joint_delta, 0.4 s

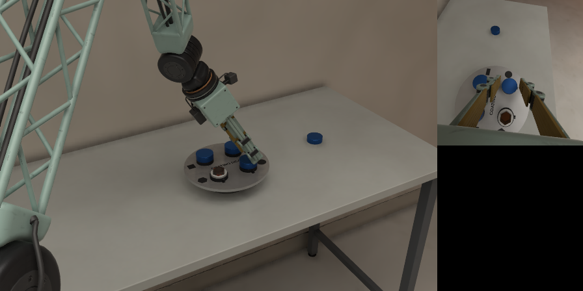R joints 7 43 115 -88 22 -47, 813 -218 120, 28 -41 -87, -82 -57 0, 58. Torso joints 221. Base. Camera -280 -337 787, 85 15 -51, 15 -99 -4

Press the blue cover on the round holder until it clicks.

R503502497503499494457 B500500500
